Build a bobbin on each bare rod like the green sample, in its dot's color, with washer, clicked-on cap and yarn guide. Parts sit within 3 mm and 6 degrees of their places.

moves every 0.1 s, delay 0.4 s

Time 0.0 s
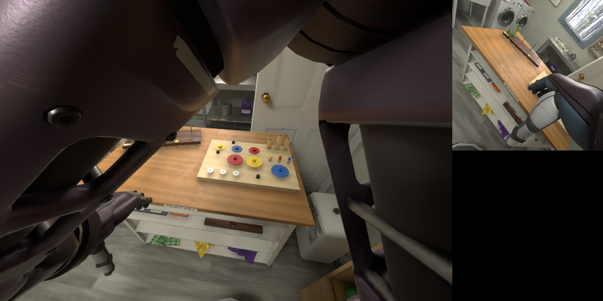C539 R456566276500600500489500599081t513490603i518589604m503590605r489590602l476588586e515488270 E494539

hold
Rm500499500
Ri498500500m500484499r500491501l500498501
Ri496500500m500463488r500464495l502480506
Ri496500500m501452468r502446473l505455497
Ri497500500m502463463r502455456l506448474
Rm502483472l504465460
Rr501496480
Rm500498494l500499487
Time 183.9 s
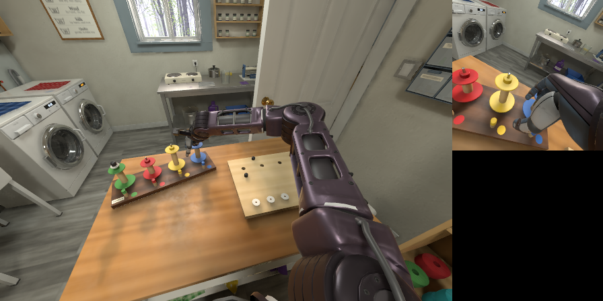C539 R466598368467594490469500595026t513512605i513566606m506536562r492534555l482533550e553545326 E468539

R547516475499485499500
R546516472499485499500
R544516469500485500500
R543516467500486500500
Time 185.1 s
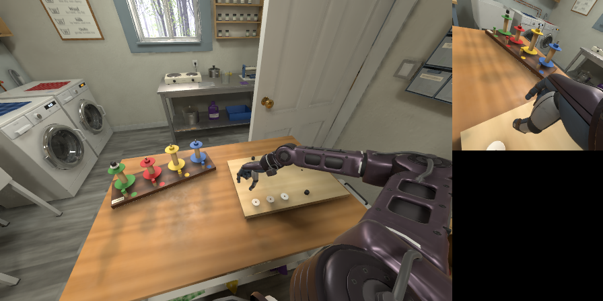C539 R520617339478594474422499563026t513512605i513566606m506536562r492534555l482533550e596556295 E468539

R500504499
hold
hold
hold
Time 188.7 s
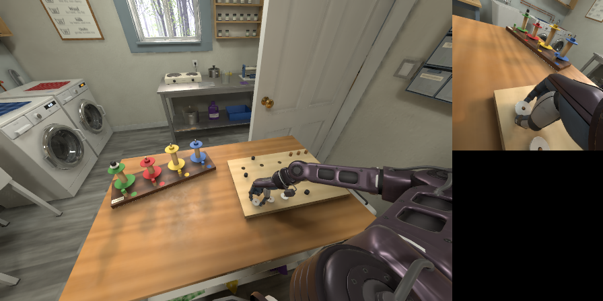C539 R529626329480594473416498554015t512519605i512556606m506537556r492534550l482534545e600558287 E468539

R467481510500503500500r500501499
R456483514500504500500
R449485516500505500500
R447487517500505500500
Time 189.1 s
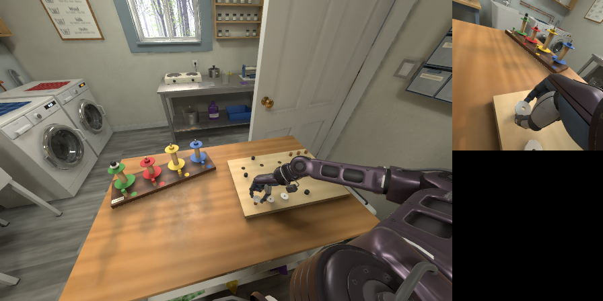C539 R527619329480594473416498554015t512519605i512556606m506537553r491534548l482535543e600557287 E468539

R446487517500506501500e467491541
R446487517500506501500e464489539
R446487516500506500500e460488535
R447488516500506500500e457490533
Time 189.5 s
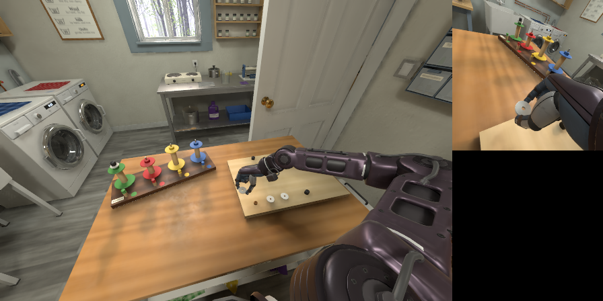C539 R510613335479594474419498559015t512519605i512556606m506538553r491535548l482535543e591556301 E468539

R448487517501506500500e456491529
R447487517501505500500e454491526
R447488516500505500500e451492523
R447488516500506501500e450491519
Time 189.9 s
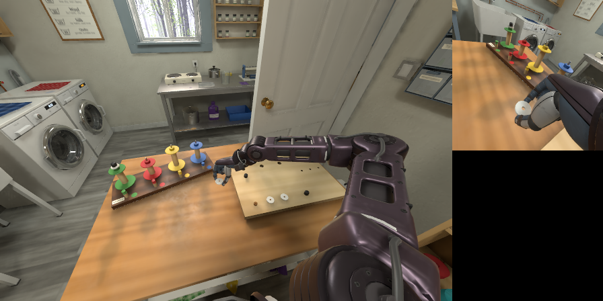C539 R489608342476594475424498565015t512519605i512556606m506538553r491535548l482535543e575552316 E468539

R448487516501506501500
R448486516501506500500
R448487516501506500500
R447487516500506500500
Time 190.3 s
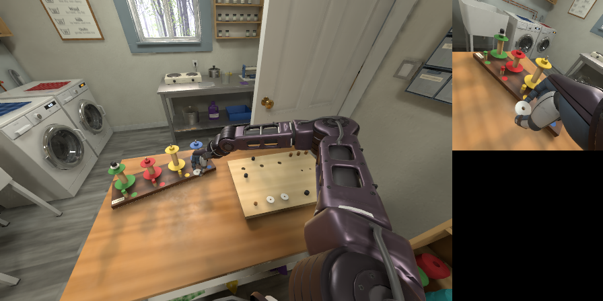C539 R467604349475594477429498570015t512519605i512556606m506538553r491535548l482535543e556548326 E468539

R447488517500505500500
R447489517501505500500
R449494516501506500500e442503493
R451499516501506501500e442508489
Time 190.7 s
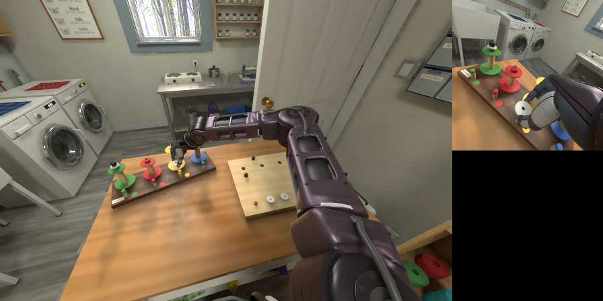C539 R446598356473594479435498576015t512519605i512556606m506538553r491535548l482535543e535546329 E468539

R461508512e451513488
R477516508501502500500
R491517504501502500500
R498511501
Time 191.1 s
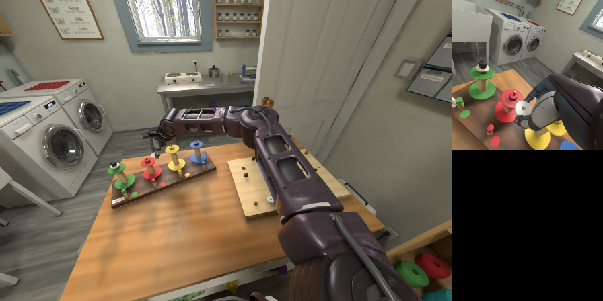C539 R425595363472594481440498580015t512519605i512556606m506538553r491535548l482535543e511547327 E468539

R500505499
hold
hold
hold
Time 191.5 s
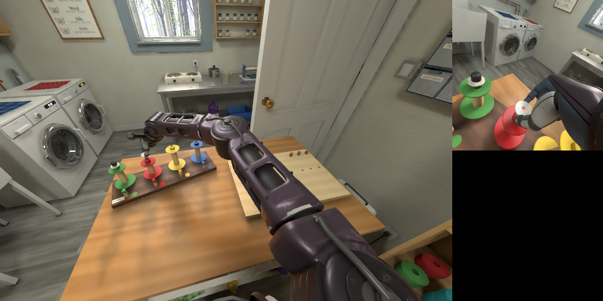C539 R417600366471594482443498582015t512519605i512556606m506538553r491535548l482535543e503552324 E468539

hold
hold
R501499498
hold
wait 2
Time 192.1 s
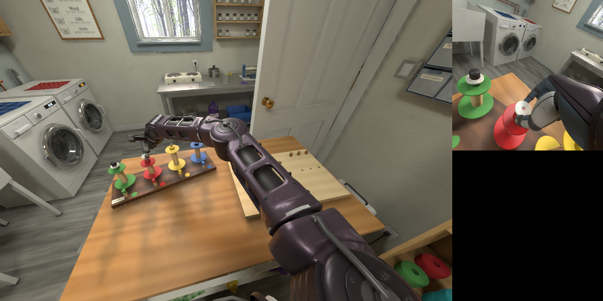C539 R417601366471594483443497582015t512519605i512556606m506538553r491535548l482535543e503552324 E468539

hold
R500500497
R500502497
R500502498t499511497i502490497r500501499
R499503498
R499503498
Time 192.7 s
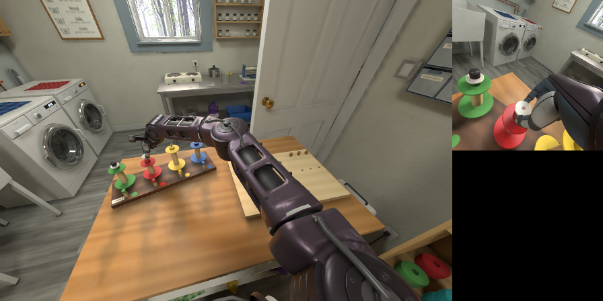C539 R417601366471594483443497582015t512519605i512556606m506538553r491535548l482535543e503552325 E468539

R500503498
R500504499t501510498r500501500
R500505499
R500505499
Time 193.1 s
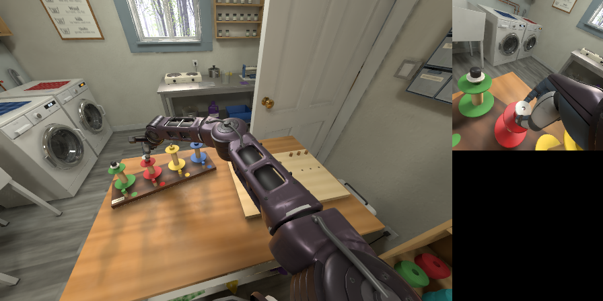C539 R417602366471594483443497582015t511519604i513556605m506538553r492536547l482535543e503552325 E468539

R500504499
R500503499
hold
hold
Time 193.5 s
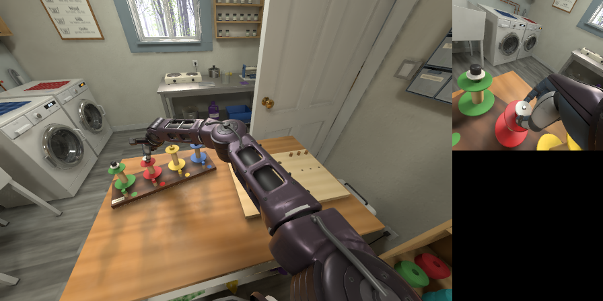C539 R417604366471594483443497582015t511519604i513556605m506538553r492536547l482535543e503554325 E468539

hold
Rt501505499i501495499
Rt500499500i500499500
Rt500498500i500502500
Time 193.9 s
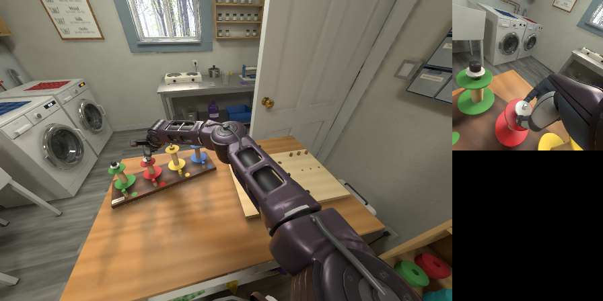C539 R417606366471594483443497582015t511519604i513556605m506538553r492536547l482535543e503554324 E468539

Rt500496500i500504500
Ri500504500
hold
Rt501500500i500503500m500499504r500498502l500500502
Rm500500505r500499503l500499502
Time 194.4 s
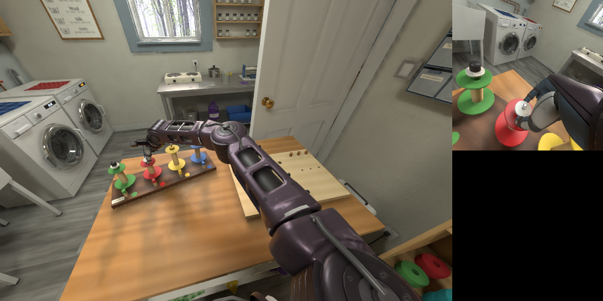C539 R417606366471594483443497582019t512517604i513558606m506538553r492536547l482535543e503554324 E468539

R500494498499499500500t501498500i500504500m499500506r500498506l500498505
R502484498498499499500m499500505r500499504l500499503
R511476496t500497500i499504500m500499504
R526473492499500499500r500500502l500500501
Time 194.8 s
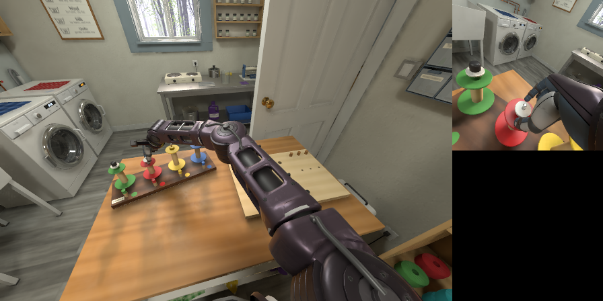C539 R417606366471594483443497582022t512515604i513562606m506537556r492535549l482534544e503554324 E468539

R542480488m500500502l500500501e549476512
R551491486r500500502
R554502485r500500502l501500501
R554509485l501500501
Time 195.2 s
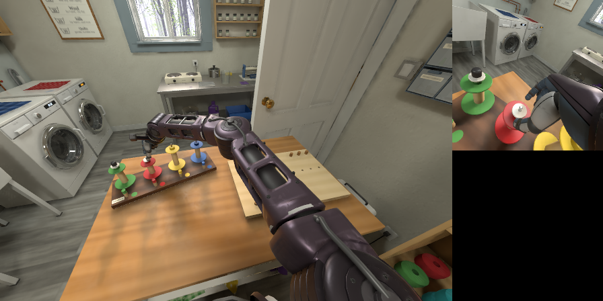C539 R422598365472594481442500582026t512513604i512566606m505536561r492534553l482533547e510549326 E468539

R553511485l500500501
R554512484l500500501
R554512484l500500501e554502491
R554513485
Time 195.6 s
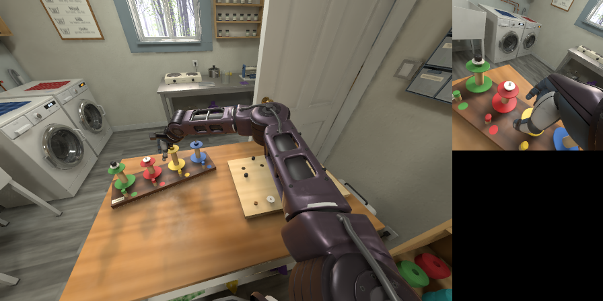C539 R442597360472594481443499582027t512512604i512567606m505537562r492534555l482533548e532544329 E468539

R554512485
R553512485
R553512485
R554512485
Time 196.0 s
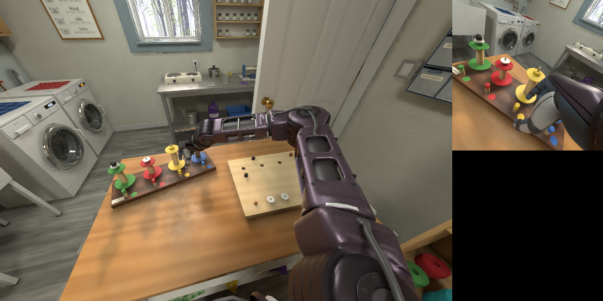C539 R464602354472594481443499582027t512512604i512567606m505537562r492534555l482533550e554546326 E468539

R553512485
R552512486
R552512486
R553512485
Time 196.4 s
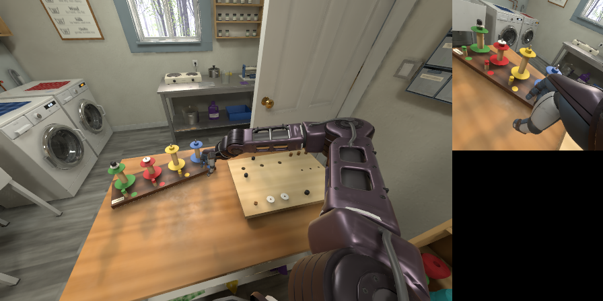C539 R483606349472594481443499582027t512512604i512567606m505537562r492534555l482533550e569549320 E468539

R553512485
R552512486
R552511487e526511454
R552512487e522512454
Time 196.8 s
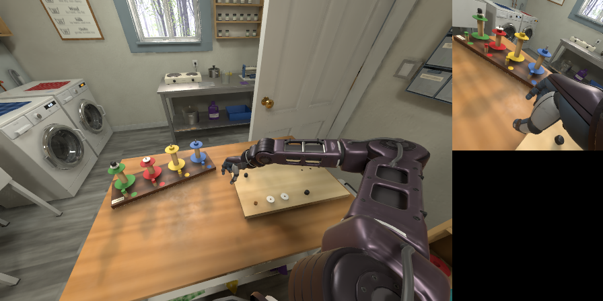C539 R507611343472594481443500582027t512512604i512567606m505537562r492534555l482533550e591555302 E468539

R549512487500499500500e518510456
R545512488e513510461
R536510490e508507471
R526510493
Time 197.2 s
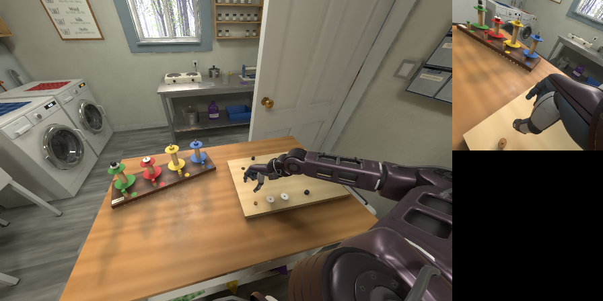C539 R529616338472594481443500582027t512512604i512567606m505537562r492534555l482533550e602560283 E468539

R516509496
R506507499
R500504500
hold
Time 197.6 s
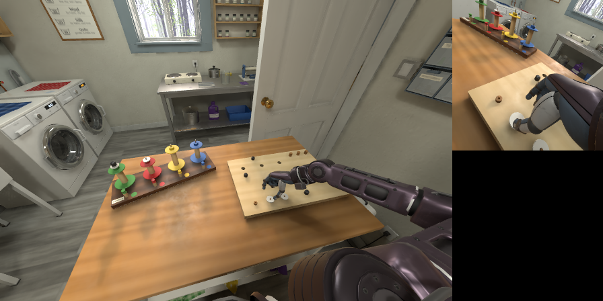C539 R544621334472594480442499581027t512512604i512567606m505537562r492534555l482533550e606563271 E468539

R499500500
hold
hold
hold
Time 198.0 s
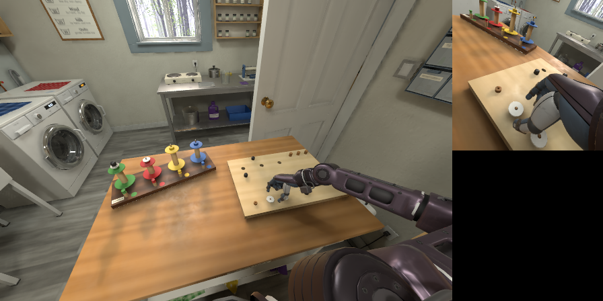C539 R546623333472594480442500581027t512512604i512567606m505537562r492534555l482533550e606563270 E468539

hold
R498500501
R497500501
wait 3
R496506497501501501500
R493511495502501501500
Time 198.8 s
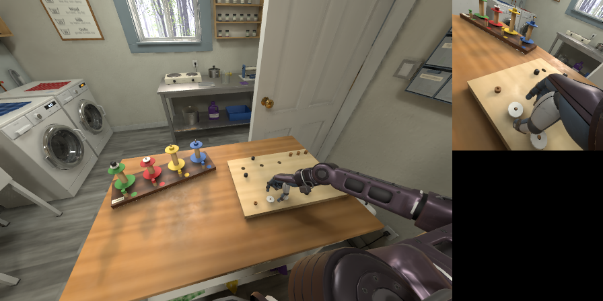C539 R546623334472594480442500581027t512512604i512567606m505537562r492534555l482533550e606563270 E468539

R493510495
R495506497
R497503499
R498502499t500505500i500494500
hold
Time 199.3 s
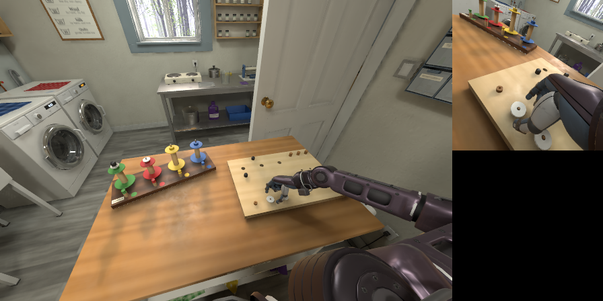C539 R544626332471594482443498582027t512512604i512567606m505537562r492534555l482533550e606563270 E468539

Rt500505500i500494500
Rt500504500i500493500
Rt500504500i500493500
Rt500504500i500493500
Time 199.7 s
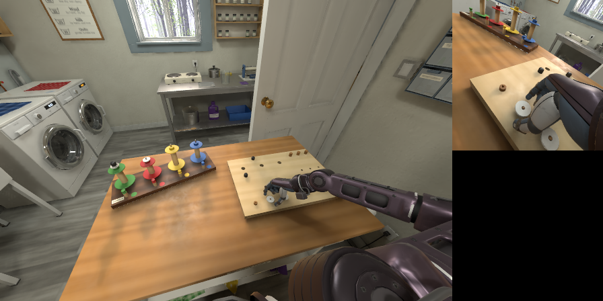C539 R544627332471594482443498582024t512514604i512564606m505537562r492534555l482533550e606563271 E468539

Rt500504500i501493500
Rt500503499i501495498
Rt501508498i502491497m500500498r500500498l500500499
Rt501509498i501490497m500500497l501500498
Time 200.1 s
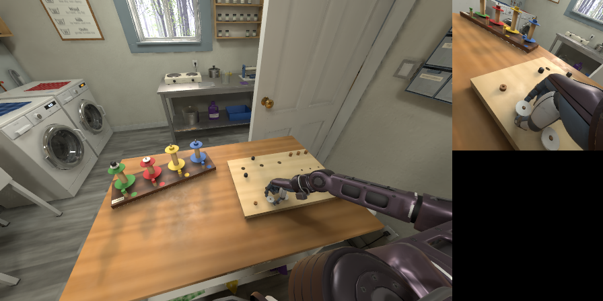C539 R544627332471594482443498582016t513519604i512557606m505537562r492534555l482533550e606563271 E468539

Rt501510498r500500497
Rm500500497l501500498
Rm500500497r500500498l500500498
Rr500500498
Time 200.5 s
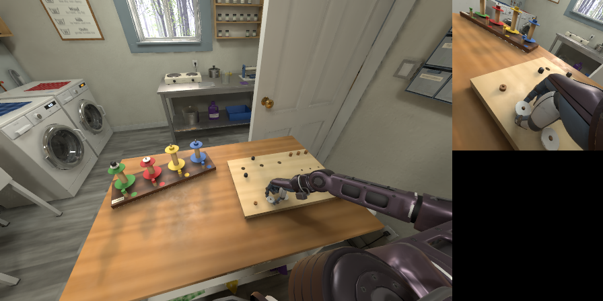C539 R544627332471594482443498582014t513519604i513555605m505537562r492534555l482533549e606563271 E468539

R498498499
R498494499m500500497r500500498l500500498
R499488499
R499482500
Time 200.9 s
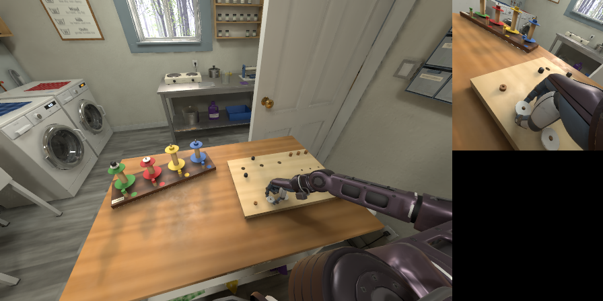C539 R544627332471594482443498582014t513520604i512555606m505537557r492534552l482533546e606563271 E468539

R493479503m500500498r500500498l500501498
R482479507
R469481513e494498524
R459483519
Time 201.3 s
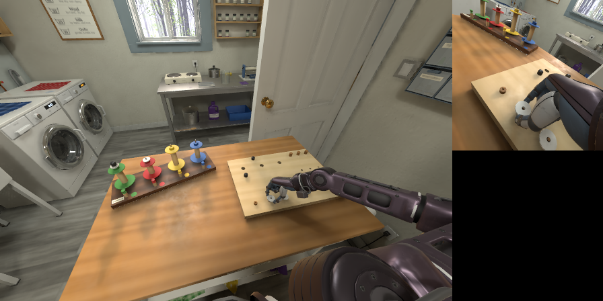C539 R544624332471594482443498582014t513520604i512555606m505537555r492534550l482533545e606562270 E468539

R452484522m500501499r500501499l500501499
R449486523
R449486522
R449486522
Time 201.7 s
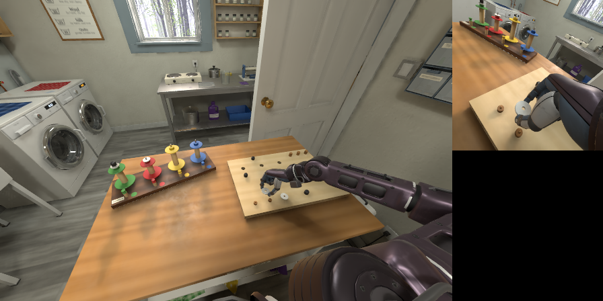C539 R535616336471594482443498582014t513520604i512555606m505537553r492534548l482534543e605561274 E468539

R449486522r499501499
R449486523
R450487522
R450486522e460487534
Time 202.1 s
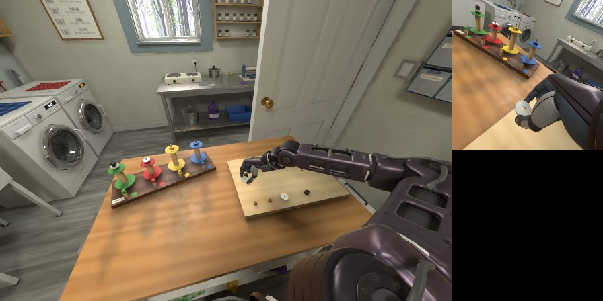C539 R513610346471594482442498582015t513520604i512555606m505538552r492535547l482535542e594556298 E468539

R450486521e457486531
R450486522e454485528
R450486522e454490524
R450486522e452492521
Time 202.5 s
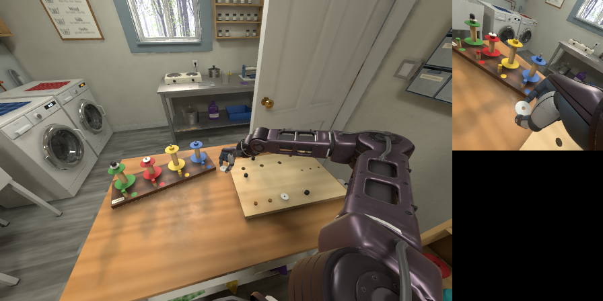C539 R493604355471594482442498582015t513520604i512555606m505538552r491535547l482535542e578551314 E468539

R450486521e450494518
R451486521e450495514
R451486522e448498511
R452487522e446501508
